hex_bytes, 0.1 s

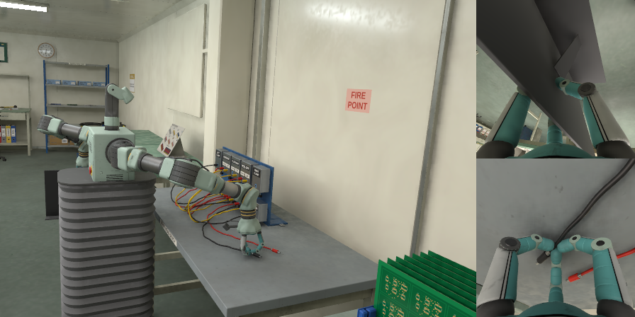R 84 645 1461, 10 99 -6, 53 0 85, 4, tips 0 -11 132, 9 7 130, -6 5 133. L -912 599 2350, -12 97 22, 43 25 -87, 0, tips 0 7 147, 5 -6 146, -4 -6 145. Base. Camera 650, 1 18 98, 100 -6 0

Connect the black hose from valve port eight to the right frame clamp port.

80A801788800800800FFF8007ED80D81D80D8127E780D8147FB800801800800800986800800800800800800800800800800800800
